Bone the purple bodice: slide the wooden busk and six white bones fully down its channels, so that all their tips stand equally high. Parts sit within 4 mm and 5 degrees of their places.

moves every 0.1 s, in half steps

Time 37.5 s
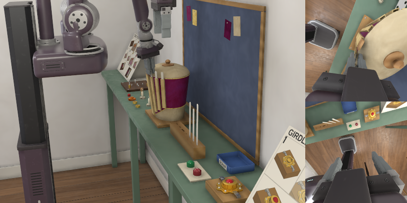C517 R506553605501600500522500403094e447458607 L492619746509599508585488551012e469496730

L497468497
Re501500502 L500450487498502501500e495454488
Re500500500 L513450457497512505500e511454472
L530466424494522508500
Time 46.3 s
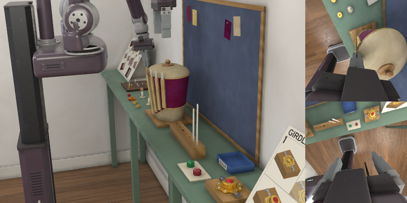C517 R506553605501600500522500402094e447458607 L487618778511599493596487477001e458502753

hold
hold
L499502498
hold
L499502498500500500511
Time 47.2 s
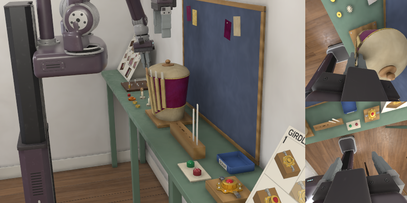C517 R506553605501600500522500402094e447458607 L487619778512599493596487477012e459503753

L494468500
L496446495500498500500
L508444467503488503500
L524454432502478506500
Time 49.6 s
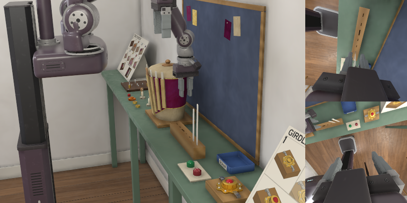C517 R506553604501600500522500402094e447458607 L529627671499600501596500527024e490514681

L531526416
L524522435
L511512464
hold
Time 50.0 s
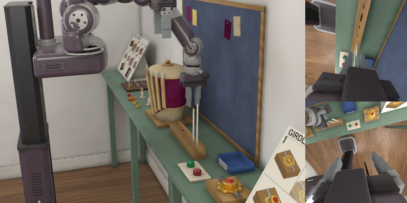C517 R506553604501600500522500402094e447458607 L534631657499600501596500527024e491523673

hold
hold
hold
hold
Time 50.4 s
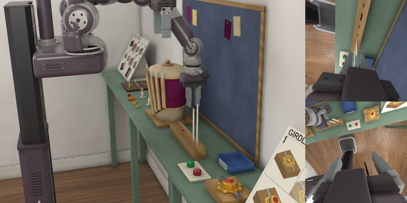C517 R506553604501600500522500402094e447458607 L534631657500600500596500527024e491523673

L500514500
L500528500500500500490
L497532500
L496528501
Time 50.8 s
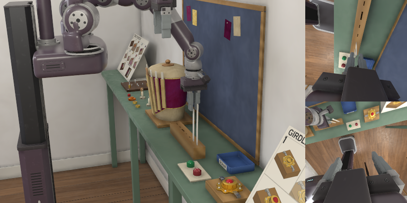C517 R506553604501600500522500402094e447458607 L535636657500600500596500527014e491528673

L497516503
hold
hold
L496498501500500500486
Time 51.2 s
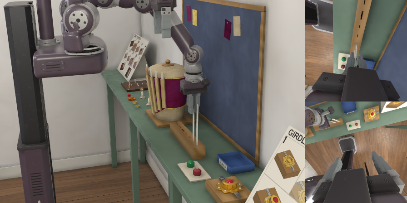C517 R506553604501600500522500402094e447458607 L535638657500600500596500527014e491530672

hold
L498498501
hold
L498496501
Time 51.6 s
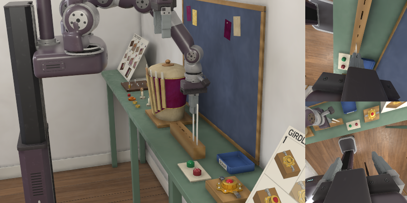C517 R506553604501600500522500402094e447458607 L535638657500600500596500527001e491530672

L498478501
L498458501
L498432501
L494416505
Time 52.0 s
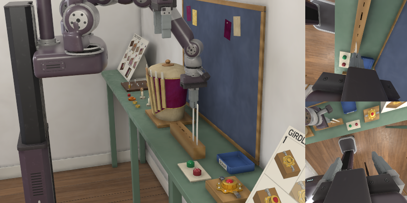C517 R506553604501600500522500402094e447458607 L535630657500600500596500527001e490523673

L482410526499506498500
L469420550499514498500
L457434573499516498500
Re500500500 L449450585500516500500e478424548
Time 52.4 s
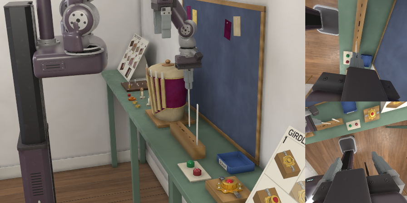C517 R506553604501600500522500402094e447458607 L529614666502600499598499519001e485504679

L447458589500516500500
L446460591500516500500
L445462589500516500500
L443462590500516500500
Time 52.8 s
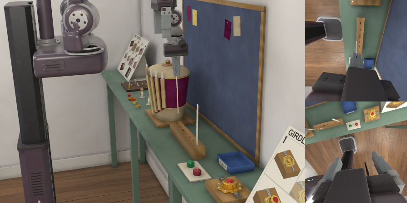C517 R506553604501600500522500402094e447458607 L518605685503600498600497508001e479490691

L444464592500518500500
L444464592500516500500
L443466593500516500500
L446468594502516499500
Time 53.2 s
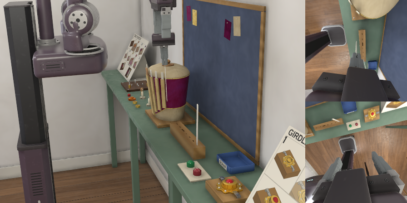C517 R506553604501600500522500402094e447458607 L507598704504600496600496496001e470481703

L446468594502516499500
L443470593500516500500
L442472592500518500500
L443472593500518500500
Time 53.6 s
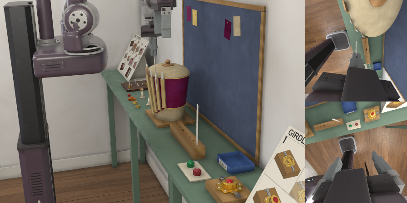C517 R506553604501600500522500402094e447458607 L495592724505600495598495483001e460475715

L446472594500516500500
L447474595502516499500
L448476597502516499500
L450476598502516499500
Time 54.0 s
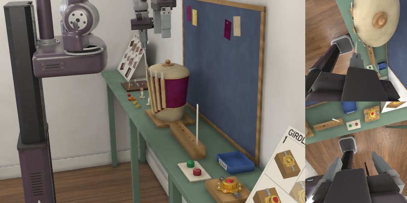C517 R506553604501600500522500402094e447458607 L485586744506600494596493472001e450472724

L458478602500516500500
L470480604500516500500
L483482606502516499500
L496482609502516499500
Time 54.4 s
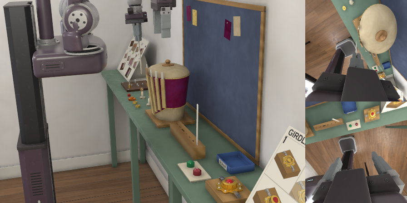C517 R506553604501600500522500402094e447458607 L478582766506599492591491461001e446474734

L513484607502516499500
L527484603502516499500
L530488585503512500500
L528490563503506500500
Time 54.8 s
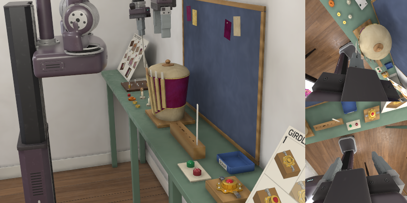C517 R506553605501600500522500402094e447458607 L483579787506599491587491451001e449482746

L516494534
hold
hold
hold
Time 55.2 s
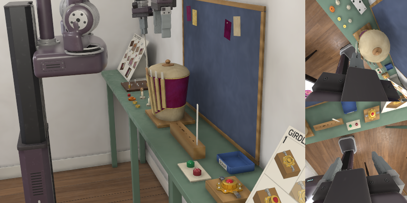C517 R506553605501600500522500403094e447458607 L485579792506599492586491450001e450484748

hold
L500498500
L503502497499500498500
L509510495498500494500
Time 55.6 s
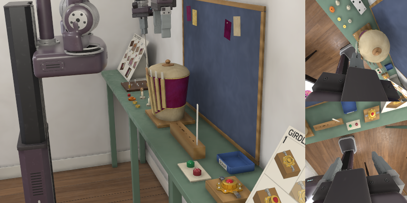C517 R506553604501600500522500403094e447458607 L486579792506599491586490450001e450485748

L509514492496500493500
L506512492498500494500
L503514495
L500516494499500498500
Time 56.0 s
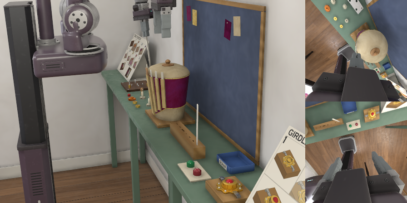C517 R506553604501600500522500402094e447458607 L487582791510599490586486451001e451486749

L500524494
L500536494
L503554492
L505568490
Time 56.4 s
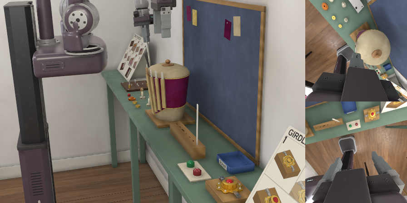C517 R506553604501600500522500402094e447458607 L488591790510599489586486451001e453491752

L507578489
L507578489
L507578489
L508586488
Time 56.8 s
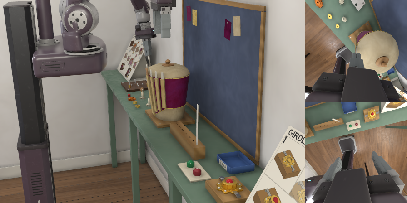C517 R506553604501600500522500403094e447458607 L490608788510599489586486451001e457501756

L506570492
L503544495
L502520496
L502506499502500499500
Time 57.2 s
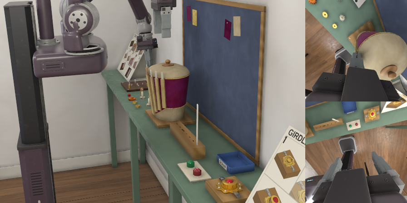C517 R506553604501600500522500403094e447458607 L491618787510599489586486451001e460508758

hold
hold
hold
L500504500502500499511
hold
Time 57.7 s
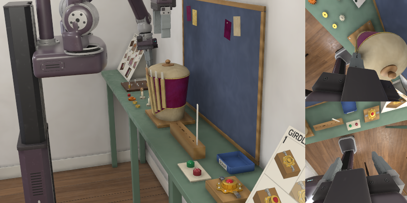C517 R506553604501600500522500402094e447458607 L491618787510599489586486450010e460508758

hold
L499496498
L496480498500500500512
L493454501
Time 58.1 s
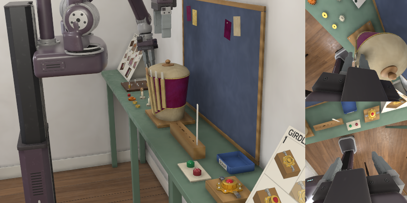C517 R506553605501600500522500402094e447458607 L491618787510599489586485450024e459508757

L497442481501494502500
L506448442503482503500
L513464410502472506500
L518480395501468507500
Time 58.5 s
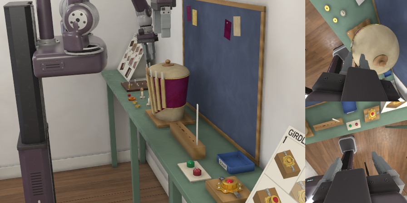C517 R506553605501600500522500402094e447458607 L492608777510599492591488461024e460496749

L522492390501468507500
L524496390502468506500
L527500390501470504500
L529502392500470506500
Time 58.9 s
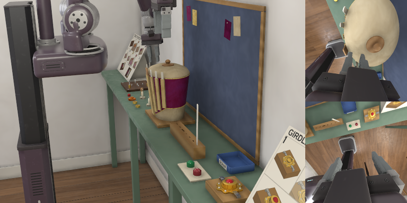C517 R506553604501600500522500402094e447458607 L497607754507600496598492483024e466490735

L533506393501468507500
L537506392502468506500
L538508394501468504500
L537510395501468504500
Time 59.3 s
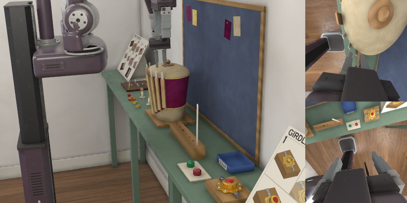C517 R506553604501600500522500402094e447458607 L505609731503600499600497507024e474490721

L537512395501470504500
L537514395501474504500
L540516395500480503500
L540518395
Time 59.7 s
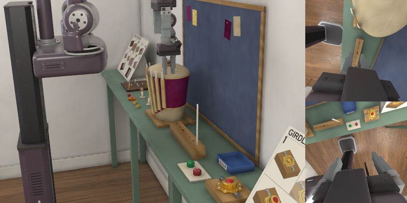C517 R506553604501600500522500402094e447458607 L514612709500600501597500526024e481494705

L537518395
L537518395
L540518395
L540518395
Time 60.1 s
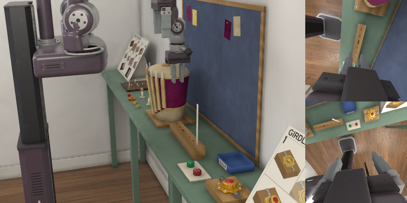C517 R506553604501600500522500402094e447458607 L522616687499600501596500527024e485500691

L538518397
L538518397
L538520397
L538520397
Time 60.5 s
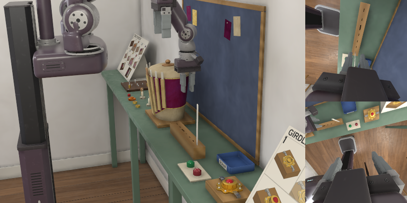C517 R506553604501600500522500402094e447458607 L531620664499600501596500527024e488510677

L535516405
L529514417499500498500
L520510443
L508504475
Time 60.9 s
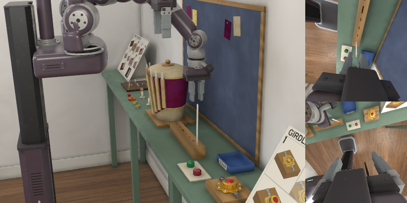C517 R506553604501600500522500402094e447458607 L537623647499600501596501527024e489521668

hold
hold
hold
hold
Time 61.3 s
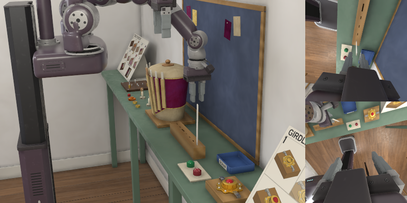C517 R506553604501600500522500403094e447458607 L537623647500600500596500527024e489522668

L500514500
L500528500500500500490
L498532501
L498526501
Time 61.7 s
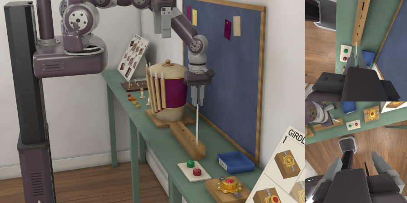C517 R506553604501600500522500402094e447458607 L538628646499600500596500527014e490526668

L498516501
hold
L496498501
L496498501499500498486
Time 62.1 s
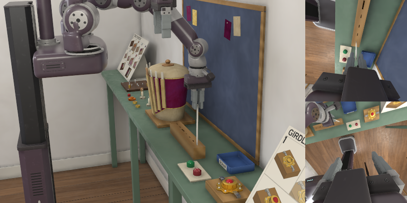C517 R506553604501600500522500402094e447458607 L538630646500600500596500527014e490528667

hold
L498498501500500500500
hold
L498494501
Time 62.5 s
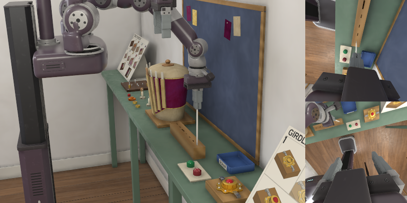C517 R506553604501600500522500402094e447458607 L538631646500600500596500527001e490528667

L497478503
L497458503
L498432501
L497414505
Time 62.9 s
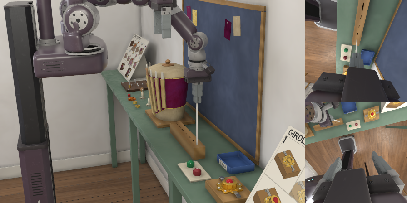C517 R506553604501600500522500402094e447458607 L538622646500600500596500527001e489521668

L484412524500502500500
L468418548500504497500
L456434572500506497500
L448446584502506499500
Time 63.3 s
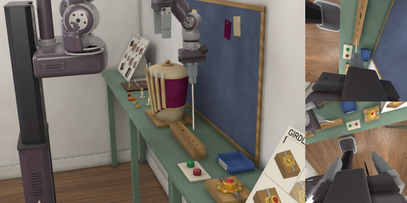C517 R506553604501600500522500402094e447458607 L532606655502600499597498524001e483502674

Re500500500 L445454589502506499500e471422549
L444458592502506499500
L444460592500506500500
L443462590500506500500
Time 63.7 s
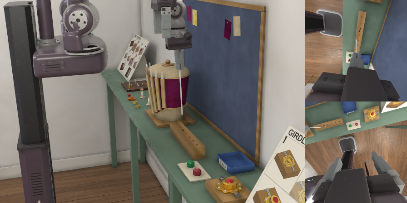C517 R506553604501600500522500402094e447458607 L521597674504600499598496520001e476486685

L443462590502506499500
L444462592502506499500
L443464593502506499500
L443466593502506499500
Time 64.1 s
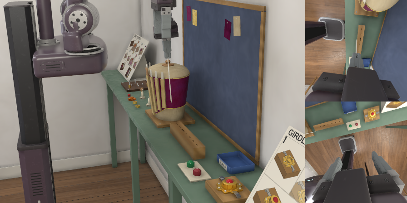C517 R506553604501600500522500402094e447458607 L509589694506600498599494515001e465475697

L444468592502506499500
L443470593502506499500
L441470595502506499500
L441472595502506499500
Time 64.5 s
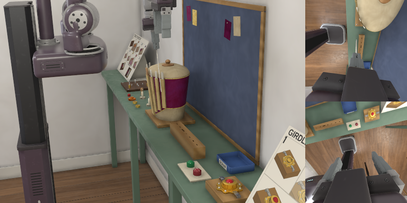C517 R506553604501600500522500402094e447458607 L498582713509600498599492511001e454469706

L441474595502506499500
L443474593502506499500
L443476593502506499500
L443478596
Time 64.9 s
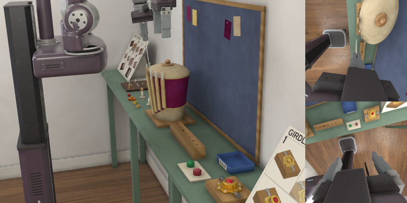C517 R506553604501600500522500402094e447458607 L486577733511599497599489507001e443465714

L447480598503504500500
L454480600502506499500
L465482604502506499500
L479484605503506500500
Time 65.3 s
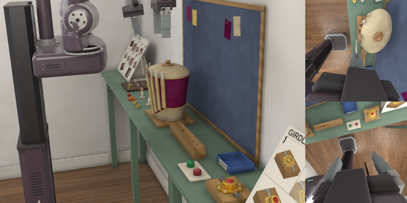C517 R506553604501600500522500402094e447458607 L477573755512599497599488503001e438466722

L491488592503504500500
L498490572
L501494541503502500500
hold
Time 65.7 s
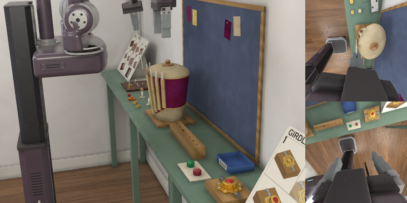C517 R506553605501600500522500402094e447458607 L476571770512599497599488501001e439468729

hold
hold
hold
L510506497
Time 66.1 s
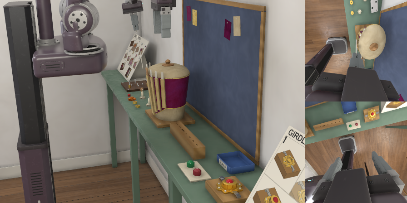C517 R506553604501600500522500403094e447458607 L476571770512599497599488500001e439468729

L520512496
L520514496
L516512497
L509514498
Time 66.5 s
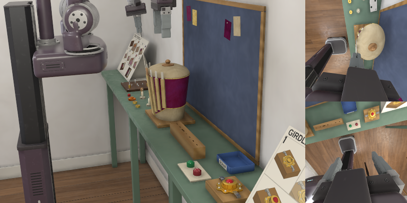C517 R506553604501600500522500403094e447458607 L480574769512599497599488500001e443470731

L503518497
L500530497
L502546499
L506574498
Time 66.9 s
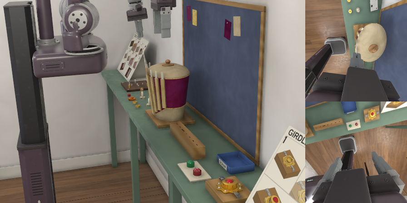C517 R506553604501600500522500402094e447458607 L481581769512599497599488500001e446473734

L509594498
L510604497
L513604497
L512608498502498499500
